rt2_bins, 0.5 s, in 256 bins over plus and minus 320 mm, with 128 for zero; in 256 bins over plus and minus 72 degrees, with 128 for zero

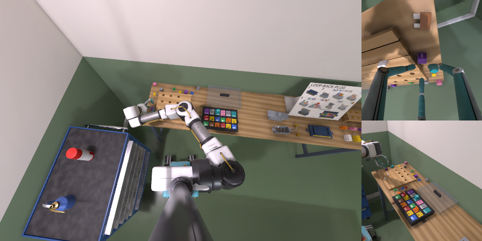R 565 239 59, 55 -27 -79, 74 61 30, 41, tips 0 -27 200, 24 13 200, -24 14 200. Base. Camera 38 -1 1081, 36 -1 -93, -1 -100 0

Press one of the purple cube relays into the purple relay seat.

0 128 128 116 128 128 128 195 128 128 128 128 128 128 128 128 128 128 128 128
